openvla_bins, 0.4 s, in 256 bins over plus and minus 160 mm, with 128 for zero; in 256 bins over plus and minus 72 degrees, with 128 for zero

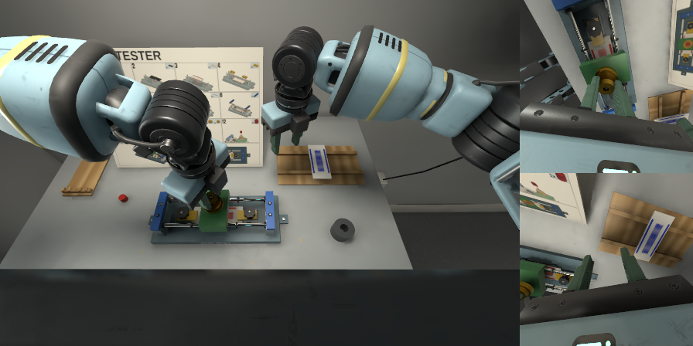R 62 -70 523, 0 56 83, 88 -40 27, 47. L -100 49 439, 0 54 84, 48 -73 48, 24. Base. Head 0 56. Camera 516, 0 -56 -83

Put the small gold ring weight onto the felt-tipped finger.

128 128 128 128 128 128 108 128 128 129 122 136 122 41 128 128 128 128 128
